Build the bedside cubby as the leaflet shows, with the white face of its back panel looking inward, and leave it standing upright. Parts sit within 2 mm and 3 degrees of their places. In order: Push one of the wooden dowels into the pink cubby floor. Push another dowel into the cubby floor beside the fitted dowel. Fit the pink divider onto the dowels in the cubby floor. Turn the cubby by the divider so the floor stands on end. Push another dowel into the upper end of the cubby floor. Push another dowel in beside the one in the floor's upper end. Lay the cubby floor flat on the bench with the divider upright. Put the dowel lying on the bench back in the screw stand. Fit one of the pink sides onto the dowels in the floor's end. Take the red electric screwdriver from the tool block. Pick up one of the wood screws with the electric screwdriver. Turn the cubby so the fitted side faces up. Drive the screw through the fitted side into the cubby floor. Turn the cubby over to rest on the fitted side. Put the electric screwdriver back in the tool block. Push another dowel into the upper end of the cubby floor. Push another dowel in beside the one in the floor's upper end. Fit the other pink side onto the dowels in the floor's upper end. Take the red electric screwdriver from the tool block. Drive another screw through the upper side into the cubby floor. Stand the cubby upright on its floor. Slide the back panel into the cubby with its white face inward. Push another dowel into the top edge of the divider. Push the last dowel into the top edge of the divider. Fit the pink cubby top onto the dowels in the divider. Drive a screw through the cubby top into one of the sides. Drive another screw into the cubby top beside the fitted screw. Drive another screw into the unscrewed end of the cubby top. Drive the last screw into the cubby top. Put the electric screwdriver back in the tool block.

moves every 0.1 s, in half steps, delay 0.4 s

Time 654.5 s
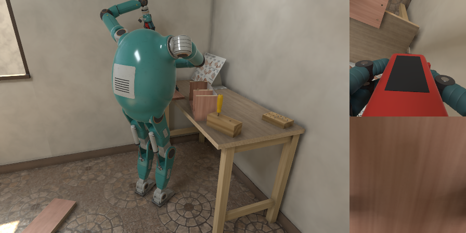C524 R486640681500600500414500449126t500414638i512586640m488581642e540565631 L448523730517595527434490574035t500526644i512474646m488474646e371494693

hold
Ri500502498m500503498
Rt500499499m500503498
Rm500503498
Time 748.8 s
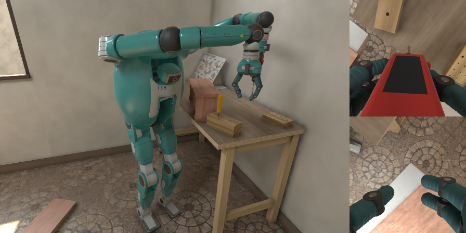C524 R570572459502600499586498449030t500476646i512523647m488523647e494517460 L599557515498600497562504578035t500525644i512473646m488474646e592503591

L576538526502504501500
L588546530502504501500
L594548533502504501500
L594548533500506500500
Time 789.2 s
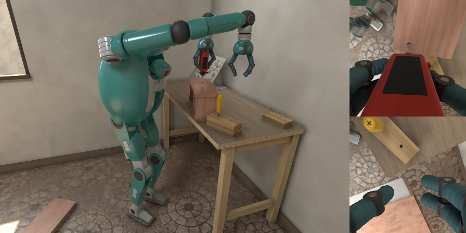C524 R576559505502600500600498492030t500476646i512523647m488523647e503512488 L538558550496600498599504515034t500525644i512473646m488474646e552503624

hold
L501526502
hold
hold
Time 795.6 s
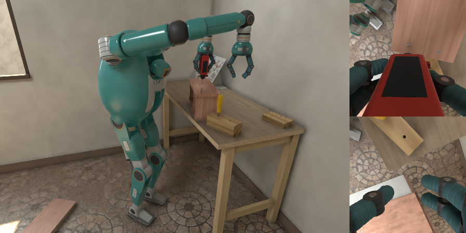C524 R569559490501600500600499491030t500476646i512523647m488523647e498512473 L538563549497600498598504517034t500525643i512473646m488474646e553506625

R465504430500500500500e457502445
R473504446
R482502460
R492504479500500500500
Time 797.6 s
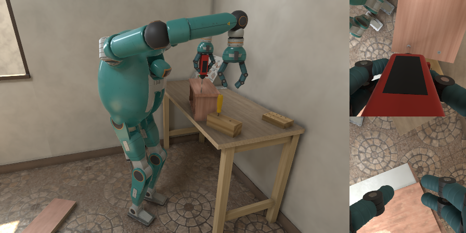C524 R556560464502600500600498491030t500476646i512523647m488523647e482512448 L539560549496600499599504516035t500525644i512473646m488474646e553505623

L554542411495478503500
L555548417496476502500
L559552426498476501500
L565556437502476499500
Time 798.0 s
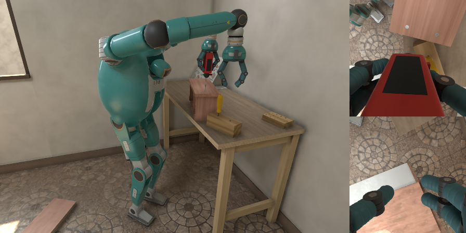C524 R556560464502600500600498491030t500476646i512523647m488523647e482512448 L546561533494600494596507528035t500525644i512473646m488474646e555507611

L566560449505476497500
L563558464507478496500
L555552475507482496500
L542540486504486496500
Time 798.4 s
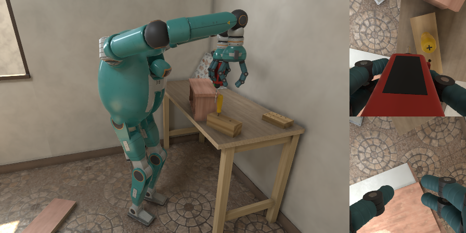C524 R556560464502600500600498491030t500476646i512523647m488523647e482512448 L557570518493599492590509542035t500525644i512473646m488474646e556514596

L531528491504490496500
L518516496
hold
hold
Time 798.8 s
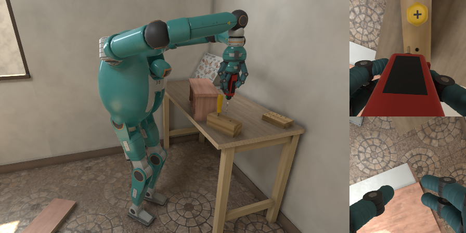C524 R556560464502600500600498491030t500476646i512523647m488523647e482512448 L570582511496600497583505556035t500525644i512473646m488474646e555521585

hold
hold
hold
hold
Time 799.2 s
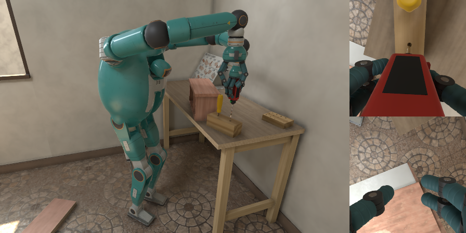C524 R556560464502600500600498491030t500476646i512523647m488523647e482512448 L573585510498600498581503558035t500525644i512473646m488474646e554522583

L500502500
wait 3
L499506503498496501500
L498514505497492499500
L500520504
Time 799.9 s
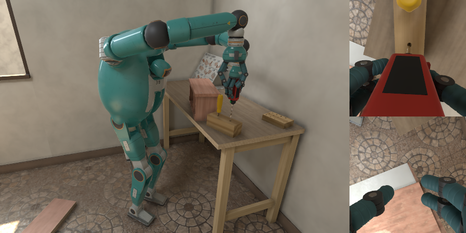C524 R556560464502600500600498491030t500476646i512523647m488523647e482512448 L573586510498600498581503558035t500525644i512473646m488474646e554522583

L501520502500498500500
L500520500
L500522500
L500526500
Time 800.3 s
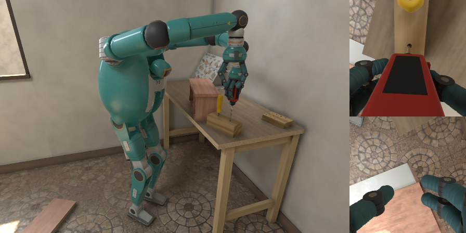C524 R556560464502600500600498491030t500476646i512523647m488523647e482512448 L573588511498600497579503561035t500525644i512473646m488474646e555523585

L498530501
L498538501
L500544500
L500540500
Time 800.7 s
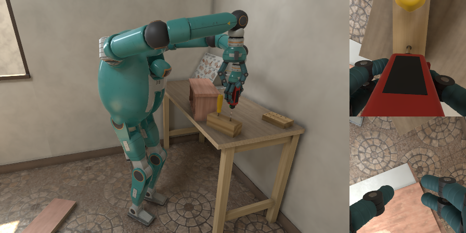C524 R556560464502600500600498491030t500476646i512523647m488523647e482512448 L573595511498600497579504561035t500525644i512473646m488474646e555526584

L498528501
L498514501
hold
hold
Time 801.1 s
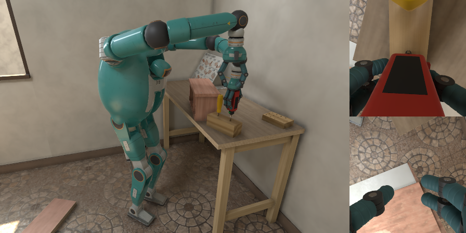C524 R556560464502600500600498491030t500476646i512523647m488523647e482512448 L573603511498600497579504561035t500525644i512473646m488474646e555531584

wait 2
L500502500t500475490i500521493m500521493
Lt500500501i500501500m500501500
Lt500501500i500499500m500499500
L500500500t500502500i500498500m500498500
Lt500502499i500497500m500497500
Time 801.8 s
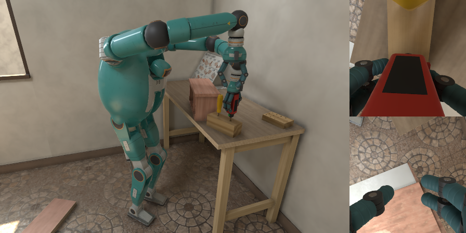C524 R556560464502600500600498491030t500476646i512523647m488523647e482512448 L573604511498600497579503561036t500526644i512473646m488473646e555532584

L500498500t500508500i500492500m500492500
Lt500510501i500491500m500492500
Lt500507501i500494500
hold
hold
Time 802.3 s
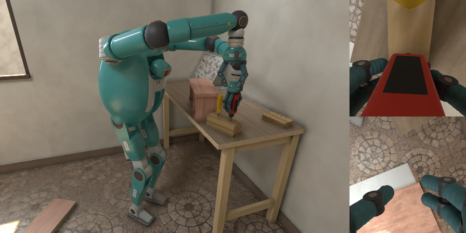C524 R556561464502600500600498491030t500476646i512523647m488523647e482512448 L573604511498600497579504561045t500531644i512469646m488469646e555532584

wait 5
L501472502
L503442501
L503426501
L501428502
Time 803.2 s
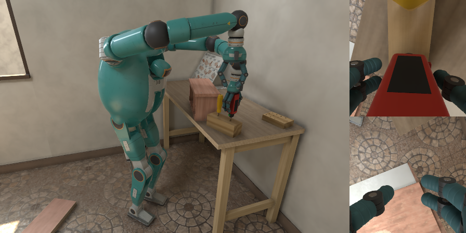C524 R556560464502600500600498491030t500476646i512523647m488523647e482512448 L573604511498600497579504561057t500537645i512463646m488463646e555532584

L501432502
L501436502
L501448502
L503460501
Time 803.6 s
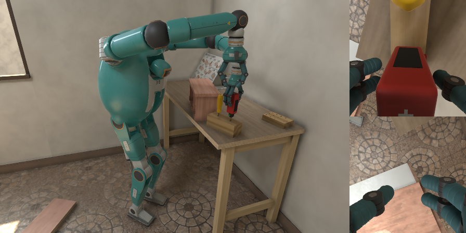C524 R556560464502600500600498491030t500476646i512523647m488523647e482512448 L573592511498600497579504561057t500537645i512463646m488463646e555524585

L500480500
L500494500
hold
hold
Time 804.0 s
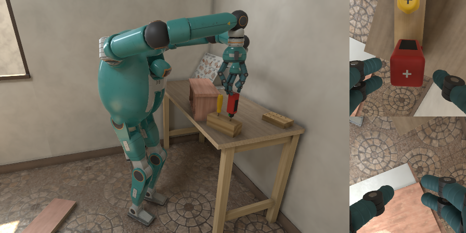C524 R556560464502600500600498491030t500476646i512523647m488523647e482512448 L573579512498600497579504561057t500537645i512463646m488463646e555518585

E502500
E518500
E547500
E581500
E609500
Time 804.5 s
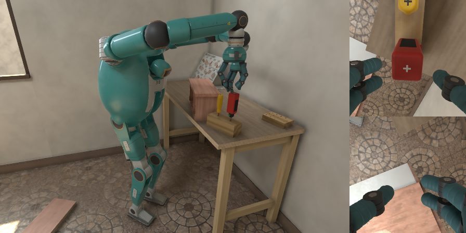C524 R556560464502600500600498491030t500476646i512523647m488523647e482512448 L574578512498600497579504561057t500537645i512463646m488463646e555518585

E624500
E621500
E601500
E567500
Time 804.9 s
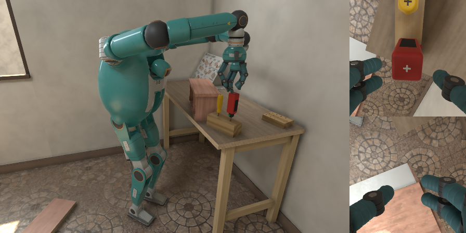C524 R556560464502600500600498491030t500476646i512523647m488523647e482512448 L574578512498600497579504561057t500537645i512463646m488463646e554518585

hold
hold
hold
hold
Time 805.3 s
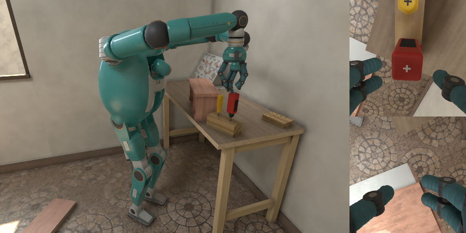C524 R556560464502600500600498491030t500476646i512523647m488523647e482512448 L574578512498600497579504561057t500537645i512463646m488463646e554518585

hold
hold
hold
hold
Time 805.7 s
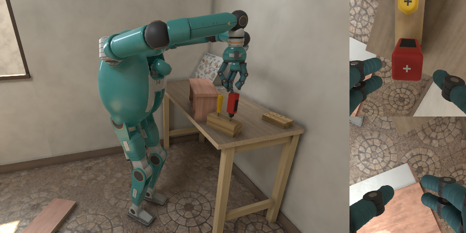C524 R556560464502600500600498491030t500476646i512523647m488523647e482512448 L574578512498600497579504561057t500537645i512463646m488463646e555518585

hold
hold
hold
hold
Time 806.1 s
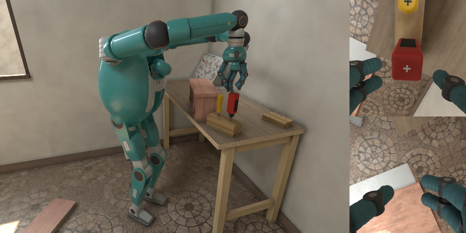C524 R556560464502600500600498491030t500476646i512523647m488523647e482512448 L574578512498600497579504561057t500537645i512463646m488463646e555518585

hold
hold
hold
hold
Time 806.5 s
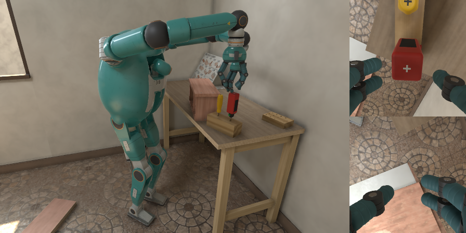C524 R556560464502600500600498491030t500476646i512523647m488523647e482512448 L574578512498600497579504561057t500537645i512463646m488463646e555518585

done
